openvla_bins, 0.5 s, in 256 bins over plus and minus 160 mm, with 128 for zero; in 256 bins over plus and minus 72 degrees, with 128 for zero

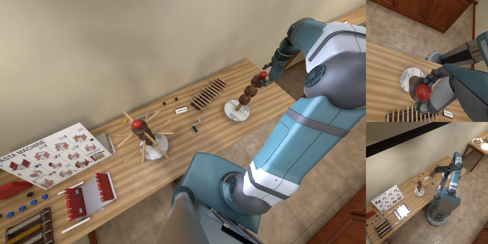R 432 -252 670, -2 -21 98, 3 98 21, 49, tips 15 15 124, 24 79 125, 6 79 126. Base. Camera 1737, 0 -43 -90

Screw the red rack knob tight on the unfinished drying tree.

130 126 129 128 89 46 131 128 128 128 128 128 128 128 128 128 128 128 128
